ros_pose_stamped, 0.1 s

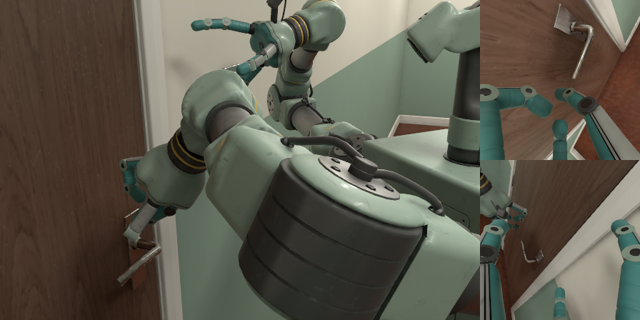R 256 -355 1327, 95 14 -29, 14 -99 -1, 142, tips 0 -82 147, 71 41 147, -71 41 147. L 448 -189 1136, 40 -53 -75, -91 -12 -40, 9, tips 0 0 147, 17 -9 108, -16 -9 109. Camera 524 440 1433, -33 -89 -32, -93 36 -2
right_pose: {position: {x: 0.2555, y: -0.3552, z: 1.3269}, orientation: {x: -0.802, y: -0.052, z: -0.593, w: 0.047}}
right_gripper: {position: 0.1421}
right_thumb: {thumb_x: 0.0000, thumb_y: -0.0818, thumb_z: 0.1467}
right_index: {index_x: 0.0707, index_y: 0.0408, index_z: 0.1467}
right_middle: {middle_x: -0.0707, middle_y: 0.0408, middle_z: 0.1467}
left_pose: {position: {x: 0.4479, y: -0.1888, z: 1.1355}, orientation: {x: 0.661, y: -0.662, z: 0.351, w: 0.048}}
left_gripper: {position: 0.0093}
left_thumb: {thumb_x: 0.0000, thumb_y: 0.0001, thumb_z: 0.1470}
left_index: {index_x: 0.0169, index_y: -0.0092, index_z: 0.1084}
left_middle: {middle_x: -0.0162, middle_y: -0.0092, middle_z: 0.1087}

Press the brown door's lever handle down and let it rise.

right_pose: {position: {x: 0.2555, y: -0.3550, z: 1.3270}, orientation: {x: -0.802, y: -0.053, z: -0.593, w: 0.047}}
left_pose: {position: {x: 0.4513, y: -0.1974, z: 1.1179}, orientation: {x: 0.652, y: -0.687, z: 0.319, w: 0.015}}
left_gripper: {position: 0.0094}
left_index: {index_x: 0.0170, index_y: -0.0092, index_z: 0.1084}
left_middle: {middle_x: -0.0158, middle_y: -0.0091, middle_z: 0.1088}
